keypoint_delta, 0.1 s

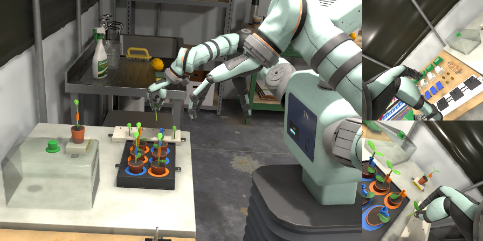R -53 534 1331, 0 100 0, -100 0 0, 0, tips 13 32 104, 14 46 106, 6 37 60. L 90 270 669, 0 100 0, 99 0 13, 81, tips 13 10 103, 18 -89 104, 3 -90 105. Base. Camera 704, 3 40 92, 100 -7 0

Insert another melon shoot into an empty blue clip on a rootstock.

R509488450500499500500499501t500502499i501497499m500500500 L500500500 B500500500
